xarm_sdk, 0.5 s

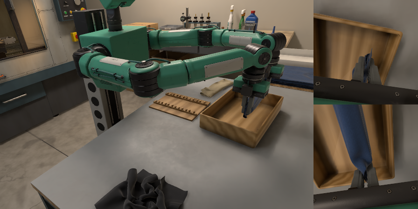R 750 -139 106, -1 -2 -100, 97 -23 0, 7. L 792 62 109, 1 0 -100, 98 -21 1, 9. Base. Camera 794 -876 514, -45 76 -48, 87 48 -6
right.set_servo_cartesian([749.5, -139.2, 106.3, -179.9, 1.0, 76.9])
right.set_gripper_position(56)
left.set_servo_cartesian([792.1, 62.1, 108.6, 179.6, 0.0, 77.8])
left.set_gripper_position(66)
base.move(0.0, 0.0, 0.0)

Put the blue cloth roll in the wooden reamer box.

right.set_servo_cartesian([748.8, -137.5, 81.8, -180.0, 0.7, 77.2])
right.set_gripper_position(34)
left.set_servo_cartesian([791.2, 59.1, 83.3, 179.5, 0.1, 77.7])
left.set_gripper_position(35)
